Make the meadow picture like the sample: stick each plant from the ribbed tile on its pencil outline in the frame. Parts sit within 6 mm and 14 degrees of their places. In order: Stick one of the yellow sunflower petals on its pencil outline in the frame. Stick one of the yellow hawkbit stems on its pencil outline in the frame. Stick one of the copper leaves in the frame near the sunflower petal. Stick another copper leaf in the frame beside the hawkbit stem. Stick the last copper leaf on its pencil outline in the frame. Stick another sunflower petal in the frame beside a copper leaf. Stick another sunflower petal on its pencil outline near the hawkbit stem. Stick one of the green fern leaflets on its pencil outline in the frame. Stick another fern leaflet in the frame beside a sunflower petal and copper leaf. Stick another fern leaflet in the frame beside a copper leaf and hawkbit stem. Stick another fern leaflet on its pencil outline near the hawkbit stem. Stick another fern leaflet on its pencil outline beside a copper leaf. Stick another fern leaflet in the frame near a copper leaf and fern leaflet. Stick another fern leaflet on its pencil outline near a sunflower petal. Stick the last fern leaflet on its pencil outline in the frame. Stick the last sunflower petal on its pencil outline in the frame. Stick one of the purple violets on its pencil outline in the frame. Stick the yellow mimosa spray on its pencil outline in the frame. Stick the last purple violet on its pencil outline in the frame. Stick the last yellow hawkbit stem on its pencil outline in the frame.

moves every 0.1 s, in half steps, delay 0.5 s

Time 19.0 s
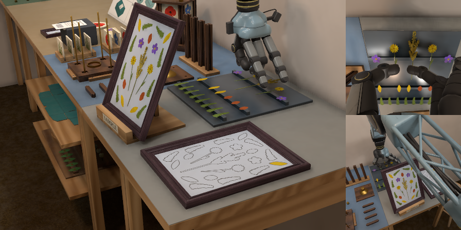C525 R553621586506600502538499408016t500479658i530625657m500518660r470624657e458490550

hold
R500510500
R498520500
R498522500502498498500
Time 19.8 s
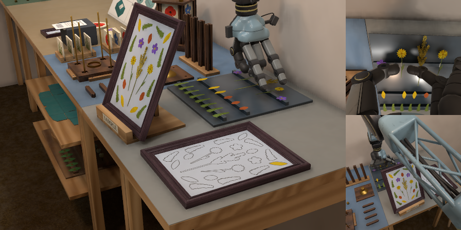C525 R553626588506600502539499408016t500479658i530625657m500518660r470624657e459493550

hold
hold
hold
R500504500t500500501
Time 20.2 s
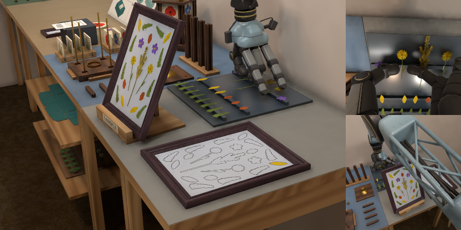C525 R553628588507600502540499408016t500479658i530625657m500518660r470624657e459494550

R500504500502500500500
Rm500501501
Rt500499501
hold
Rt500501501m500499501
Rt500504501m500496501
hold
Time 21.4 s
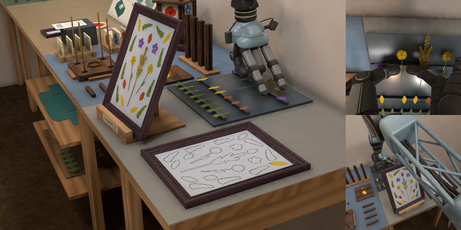C525 R553628588507600503539500408009t500482658i530625657m500515660r470624657e460493550

Rt500500499i500499501m500499499r500499501
Ri500496503r500496503
Rt500499500i500495504r500495504
R500502500i500495504r500496504
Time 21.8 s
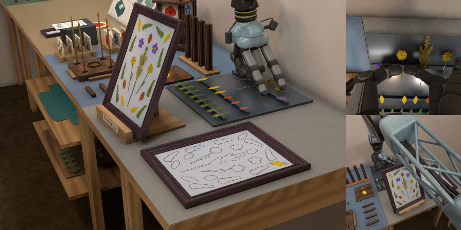C525 R553628588507600503539500408001t500486658i530625657m500510660r470624657e460493550

R498500500
hold
R500498500i500498501m500499500r500499500
R500494500r500501499
R500488500i500499501r500500499
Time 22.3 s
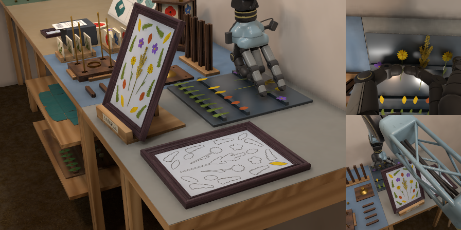C525 R553628588507600503539500408002t500485657i530620660m500510659r470620660e460493550

R499484496r500499501
R500480488m500499500
R500476465500498500500
R495472442498496500500r500499501
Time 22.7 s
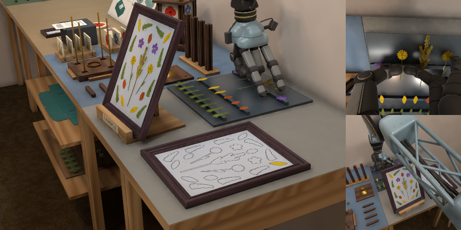C525 R553628588507600503539500408001t500485657i530618662m500510659r470618662e460493550

R489474417498494500500
R484478401498494500500t500501500
R480484392498492500500
R476488393498490500500
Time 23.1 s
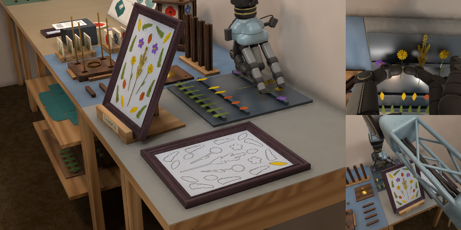C525 R552624586507600503540500408001t500485657i530618663m500510660r470618662e459488548

R472492393498490500500r500500499
R470492394496490499500
R466494394496490499500r500500499
R462496395496490501500
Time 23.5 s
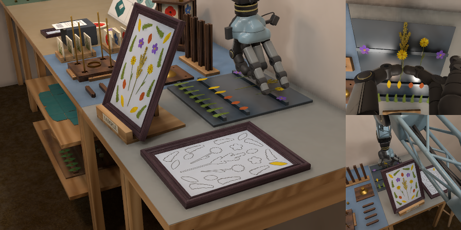C525 R550619567508600502544499410001t500485658i530618663m500510660r470618663e459476539

R461498395496490501500
R459500398498490498500r500500501
R453502401498490498500
R451504399496490501500
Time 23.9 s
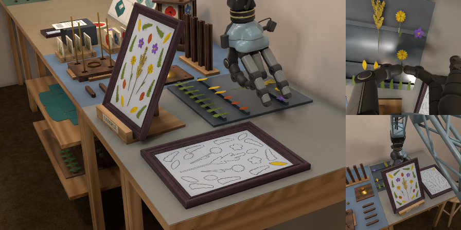C525 R544618544509600501551496414001t500485658i530618663m500510660r470617663e459464527

R449506401498490500500
R446510406498492500500
R445516408498492498500
R446522418498492498500
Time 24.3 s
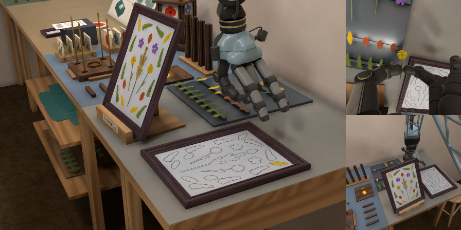C525 R536618521510599500557494418001t500485658i530618663m500510660r470618662e459456514

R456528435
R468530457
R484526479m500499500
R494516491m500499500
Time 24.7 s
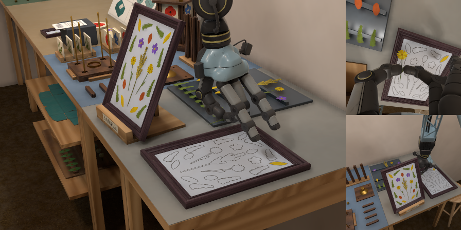C525 R524619500511599499563492423001t500485658i530618663m500510660r470617663e459450500

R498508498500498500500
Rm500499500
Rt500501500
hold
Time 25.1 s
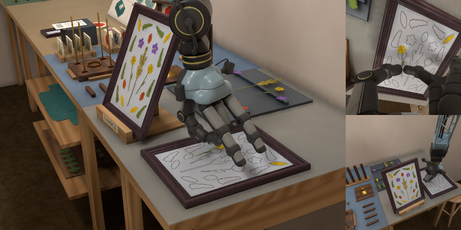C525 R516625487512599498565491424000t500486658i530618663m500509660r470617663e462451492

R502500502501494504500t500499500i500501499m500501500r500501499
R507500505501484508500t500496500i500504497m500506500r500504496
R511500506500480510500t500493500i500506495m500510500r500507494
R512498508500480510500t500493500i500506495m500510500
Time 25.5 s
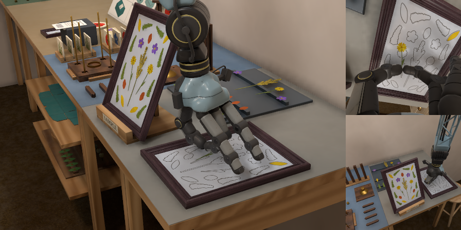C525 R516627487512599499566491425000t500486658i530618663m500508660r470617663e462452491

R508498509500482510500r500504497
R507500505499484508500
R505500503501488504500
R503500504500494502500
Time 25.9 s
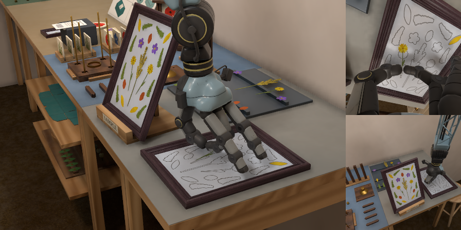C525 R517627488507600500573495432007t500483658i530621660m500513660r470621660e464453490

R500498502500498502500
R500500502
hold
hold
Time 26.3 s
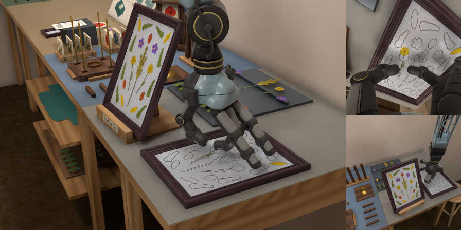C525 R518627489501600500581499441018t500479657i530625657m500520660r470625657e465455490

hold
R502502502
R505506503500498500500
R505508507
R503506508
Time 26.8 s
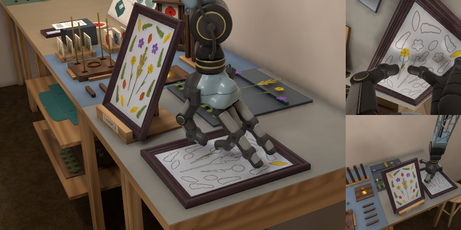C525 R518627490500600500581500442018t500478658i530625657m500520660r470625657e465455490

R501506504
R500506498
R499506496
R497506496
R495506497
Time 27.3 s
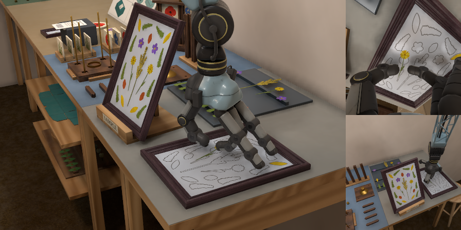C525 R519628491500600500582500442018t500478658i530625657m500520660r470625657e466456491

R497506496
R497506494
R497508494
R497508496
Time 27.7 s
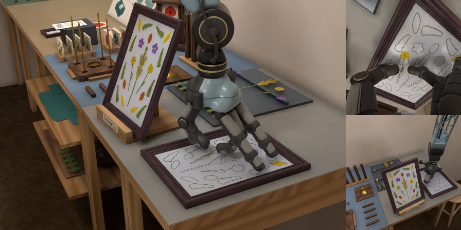C525 R519630490500600500582500442018t500478658i530625657m500520660r470625657e467457490

R497506496
R500500500m500500501
hold
Rt500500501
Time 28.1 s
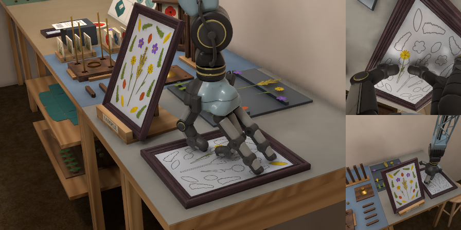C525 R518631489500600500582500442018t500478658i530625657m500520660r470625657e468458490

hold
hold
hold
hold
R500502500
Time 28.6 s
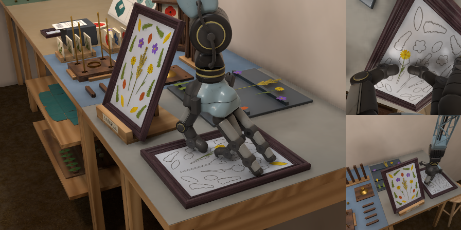C525 R518631489500600500582500442018t500478658i530625657m500520660r470625657e468458490

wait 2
Rt500503500m500496500
Rt500505500m500495500
Rm500495500
Rt500504500m500495500
Rt500504500m500495500
Rm500495500
Rt500504500m500495500
Rt500504500m500495500
Rt500504500
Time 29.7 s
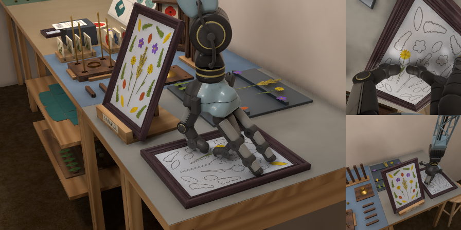C525 R518631489500600500582500442009t500482658i530625657m500515660r470625657e468458490

Rt500500499i500499501m500498499
Ri500497503r500498502
Ri500496503r500497502
R500500500i500497502r500497503
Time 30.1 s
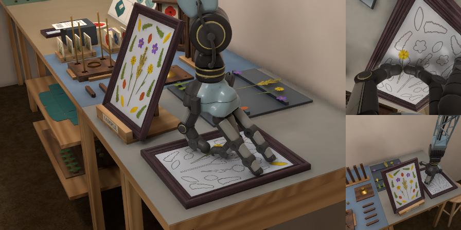C525 R518631489500600500582500442001t500485658i530625657m500510660r470625657e468458490

Ri500498502r500498502
R500496500i500497502r500496503
R500492500r500498501
R497488496498504498500i500499500r500499501
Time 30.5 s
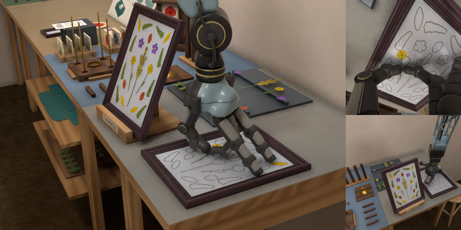C525 R518631489500600500582500442001t500485658i530622659m500509660r470623659e468458490

R493486493497514496500r500499501
R488486492495522495500
R485492486493526493500r500499500
R488498490495520495500r500499500
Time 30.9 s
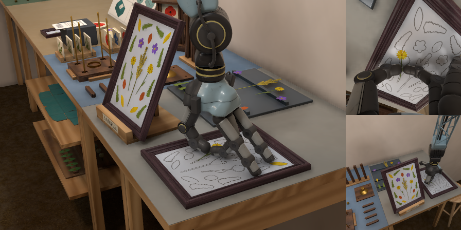C525 R518631489501600500582500442001t500485658i530617664m500509660r470619662e467458490

R495500495498510498500
hold
hold
hold
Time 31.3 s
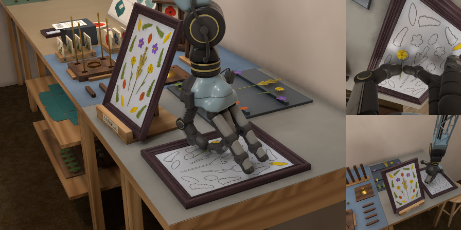C525 R516628487504600496572494431001t500485658i530614666m500509660r470618663e464455495

R502506498498500498500
R503512495
R502512498
R500508500
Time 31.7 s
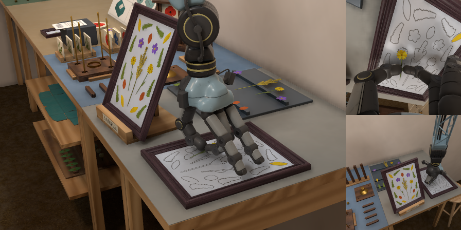C525 R516628487505600495569493428001t500485658i530614666m500509660r470617663e464454496

R500504500
hold
hold
hold
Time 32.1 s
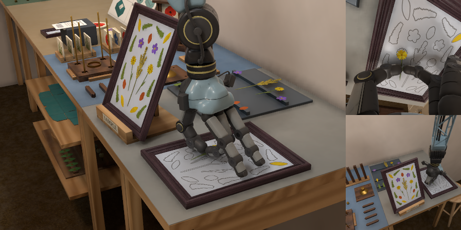C525 R516630486505600494569492428001t500485658i530614666m500509660r470617663e465456497

Ri500503498m500499500
R500502500i500501500m500499500
R500500500t500499500m500501500
R500498500
R498496500t500498500i500498502m500502500
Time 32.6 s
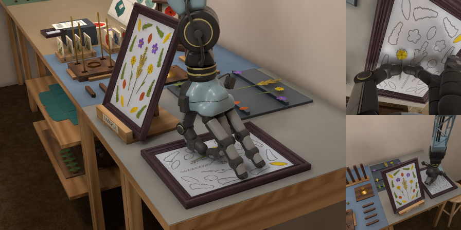C525 R516630486505600494569492428001t500485658i530614666m500509660r470617663e465456497

R498496500t500495500i500505496m500507500r500504497
R500498500t500493500i500507494m500509500r500505496
Rt500495500i500508493r500506496
Rt500498500i500506495r500504497
